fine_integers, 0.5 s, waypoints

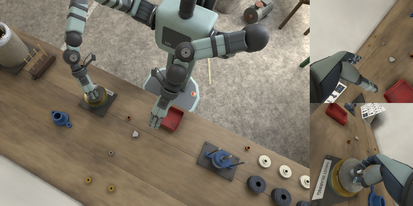R 521 -242 99, 0 1 -100, 57 82 1, 27, tips 12 19 104, 20 59 105, 5 58 105, -8 34 54. L 519 104 244, 0 0 -100, -100 0 0, 81, tips 13 10 103, 18 -89 104, 3 -89 105, -11 -90 102. Base. Camera 765 198 994, -35 -16 -92, -47 88 3
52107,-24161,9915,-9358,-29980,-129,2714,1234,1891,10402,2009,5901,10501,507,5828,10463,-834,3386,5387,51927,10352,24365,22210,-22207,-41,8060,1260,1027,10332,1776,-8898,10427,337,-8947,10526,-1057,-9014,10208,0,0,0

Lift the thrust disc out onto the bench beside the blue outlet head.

52008,-24213,11347,-12072,-29007,-92,1143,1570,4409,9532,1805,4504,10101,461,4702,10058,-833,3383,5117,51928,10327,24375,22213,-22210,-18,8060,1259,1027,10332,1776,-8898,10427,337,-8947,10526,-1057,-9014,10208,-5,-4,-5
